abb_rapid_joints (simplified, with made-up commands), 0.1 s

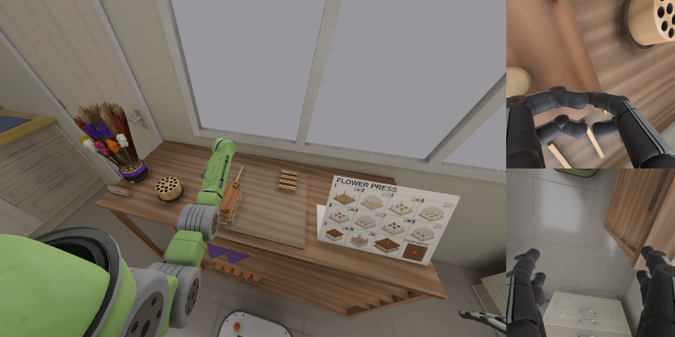R joints 67 -26 95 47 115 154 36, 236 -553 153, 0 0 -100, 98 22 0, 126, tips 18 -74 147, 18 74 147, -18 74 147, -18 -74 147. L joints 8 19 51 32 17 -121 -84, 606 378 103, -1 42 -91, 38 84 39, 0, tips 0 -4 145, 18 -11 108, -18 -11 108, -18 11 109. Torso joints 761. Base. Camera 112 19 752, 69 18 -70, 25 -97 0
T_ROB_R: MoveAbsJ [66.5,-26.4,94.7,46.8,114.9,154.0,35.6], v10, fine, tool0;
T_ROB_R: g_MoveTo 126.1;
T_ROB_R: Set_thumb [18.4,-73.9,146.7];
T_ROB_R: Set_index [18.4,73.7,146.7];
T_ROB_R: Set_middle [-18.4,73.7,146.7];
T_ROB_R: Set_ring [-18.4,-73.7,146.7];
T_ROB_L: MoveAbsJ [8.3,18.8,50.9,32.3,16.5,-120.8,-83.7], v10, fine, tool0;
T_ROB_L: g_MoveTo 0.0;
T_ROB_L: Set_thumb [-0.2,-3.7,145.1];
T_ROB_L: Set_index [18.4,-11.3,108.4];
T_ROB_L: Set_middle [-18.4,-11.1,108.2];
T_ROB_L: Set_ring [-18.4,11.1,108.8];
Set_torso [761.3];
Set_base [0.0,0.0,0.0];

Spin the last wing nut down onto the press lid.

T_ROB_R: Set_index [18.4,73.6,146.7];
T_ROB_R: Set_middle [-18.4,73.6,146.7];
T_ROB_R: Set_ring [-18.4,-73.6,146.7];
T_ROB_L: MoveAbsJ [9.6,19.4,50.2,32.3,16.0,-119.8,-85.3], v80, fine, tool0;
T_ROB_L: Set_thumb [0.9,-1.2,146.3];
T_ROB_L: Set_index [18.4,-11.1,108.2];
T_ROB_L: Set_middle [-18.4,-11.4,108.8];
T_ROB_L: Set_ring [-18.4,11.2,108.7];
Set_base [0.1,0.0,0.0];
